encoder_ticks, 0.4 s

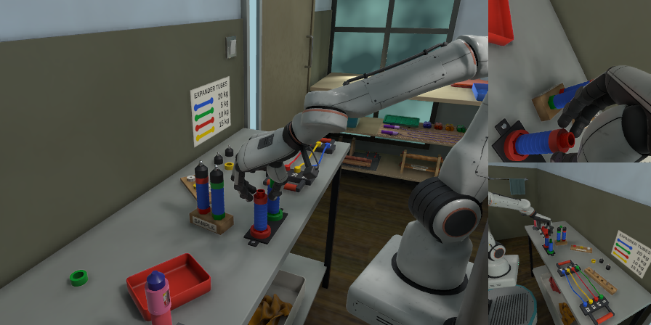R joints -46 -24 134 -58 51 22, 427 207 128, 22 -34 -91, 87 49 3, 34, tips 21 37 177, 34 94 178, 8 90 177, -15 61 81, -31 58 74. Torso joints 347. Base. Camera -74 828 567, 61 -68 -41, -75 -66 -1
1523,1779,3571,1383,2632,2297,34,21,37,177,34,94,178,8,90,177,-15,61,81,-31,58,74,347,0,0,2048

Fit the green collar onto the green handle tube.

1523,1774,3563,1389,2643,2281,47,21,30,177,34,102,178,9,102,178,-15,59,89,-30,55,81,347,0,0,2048
